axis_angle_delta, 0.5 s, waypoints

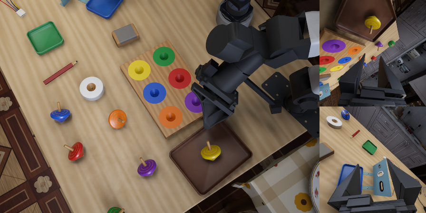R 264 -311 131, 91 2 -41, 32 -67 67, 75. L 307 200 120, 68 -9 -73, 67 48 57, 40. Camera 534 305 813, -22 -27 -94, -76 65 -1

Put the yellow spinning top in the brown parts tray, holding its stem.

right position: 0.0 0.0 0.0
left position: -0.3 -0.2 1.5; rotation: 0.10 -0.92 0.37 0.4
